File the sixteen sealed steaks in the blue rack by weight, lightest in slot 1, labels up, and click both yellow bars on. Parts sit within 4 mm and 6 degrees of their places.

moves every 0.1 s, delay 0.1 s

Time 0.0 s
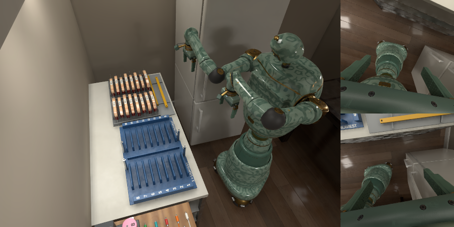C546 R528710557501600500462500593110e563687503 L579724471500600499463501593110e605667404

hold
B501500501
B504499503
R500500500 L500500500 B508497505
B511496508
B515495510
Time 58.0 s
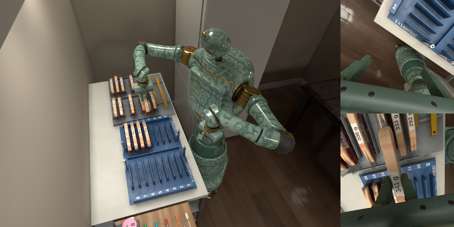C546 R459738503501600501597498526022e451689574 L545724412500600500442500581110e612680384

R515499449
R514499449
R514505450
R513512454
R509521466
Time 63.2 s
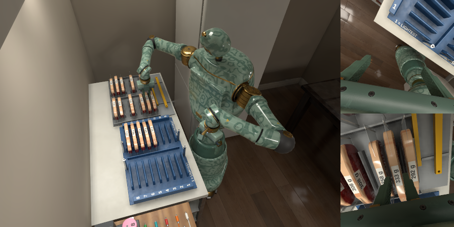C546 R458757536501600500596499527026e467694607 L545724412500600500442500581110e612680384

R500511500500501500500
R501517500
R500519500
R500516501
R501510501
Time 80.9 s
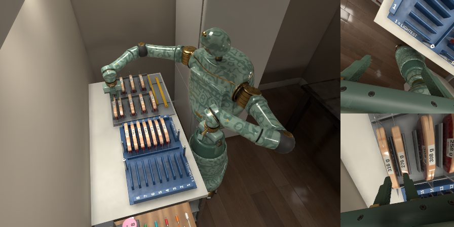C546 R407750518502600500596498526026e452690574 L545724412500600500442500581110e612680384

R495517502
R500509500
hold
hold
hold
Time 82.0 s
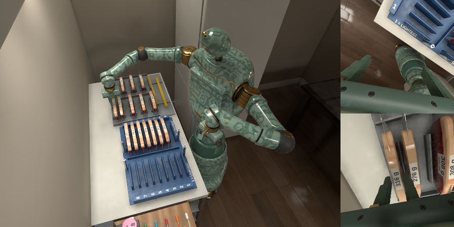C546 R403763521501600500597499526026e451696572 L545724412500600500442500582110e612680384

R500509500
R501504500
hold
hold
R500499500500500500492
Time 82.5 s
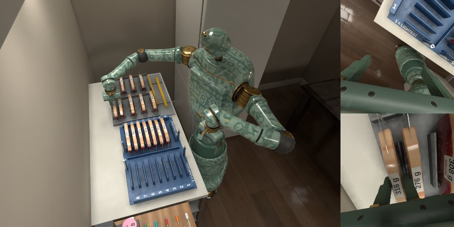C546 R403768521501600500597499526026e451698572 L545724412500600500442500581110e612680384

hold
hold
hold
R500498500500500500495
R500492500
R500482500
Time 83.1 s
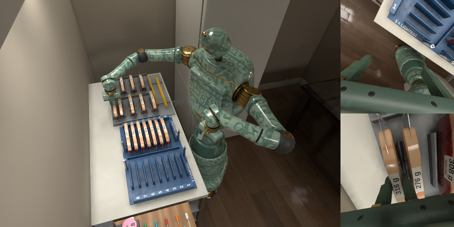C546 R403768521501600500597499526022e451698572 L545724412500600500442500581110e612680384

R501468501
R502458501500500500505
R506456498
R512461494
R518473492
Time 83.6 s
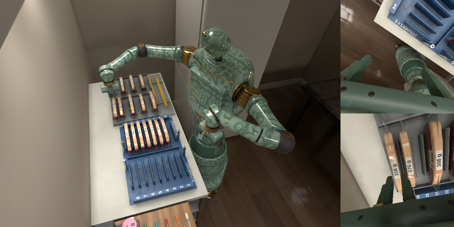C546 R404748520501600500596499526018e451690574 L545724412500600500442500581110e612680384

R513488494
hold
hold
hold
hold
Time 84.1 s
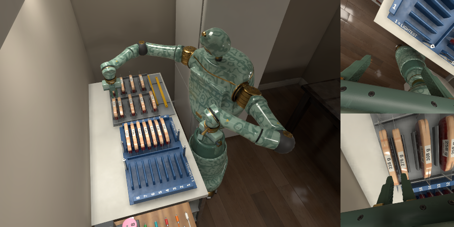C546 R408743518501600500596499526018e452687575 L545724412500600500442500582110e612680384

R499494501500500500509
R497489502
R492492505
R488500507
R489515506
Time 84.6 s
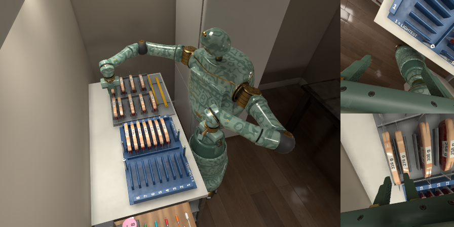C546 R406740519501600500596499526027e452685575 L545724411500600500442500581110e612680384

R493529504
R496533502
R499531501
R500522500
R500513500
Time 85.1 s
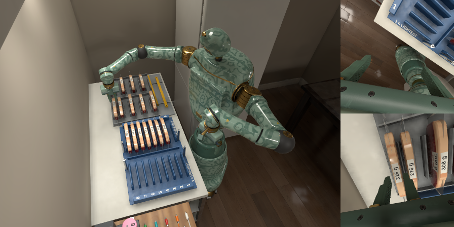C546 R403756521501600501597499526027e451692573 L545724412500600500442500581110e612680384

R501506500
hold
hold
hold
R500505500
R500512501
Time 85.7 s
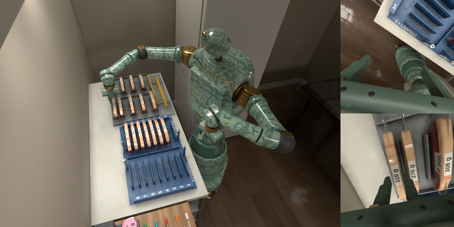C546 R403758521501600500596499526027e451694573 L545724412500600500442500581110e612680384

R500518501
R500519501
R501516500
R500509500
R500504501
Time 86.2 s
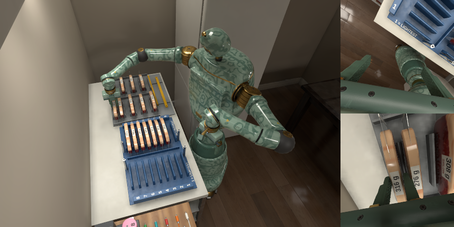C546 R403767521501600500597499526027e451698572 L545724412500600500442500582110e612680384

hold
hold
R500499500500500500491
hold
hold
